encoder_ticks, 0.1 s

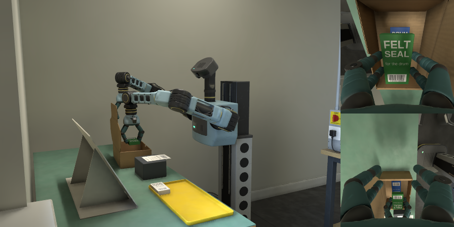R joints 120 40 -96 81 -69 107 43, 500 -215 211, -1 1 -100, -100 0 1, 62, tips 19 -39 131, 19 39 131, -19 39 131, -19 -39 131. L joints 114 9 -104 72 -64 89 59, 500 2 113, -1 1 -100, 100 -2 -1, 51, tips 19 33 130, 19 -34 131, -19 -34 131, -19 33 131. Torso joints 535. Base. Camera 815 1548 456, -32 -94 -13, -95 32 -1
3414,2503,961,2969,1265,3266,2540,62,19,-39,131,19,39,131,-19,39,131,-19,-39,131,3349,2148,864,2863,1322,3065,2716,51,19,33,130,19,-34,131,-19,-34,131,-19,33,131,535,0,0,2048

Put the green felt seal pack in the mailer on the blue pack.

3414,2503,961,2970,1266,3266,2540,62,19,-39,131,19,40,131,-19,39,131,-19,-40,131,3298,2146,834,2883,1282,2997,2731,36,19,25,129,19,-23,129,-19,-21,129,-19,20,128,535,0,0,2048
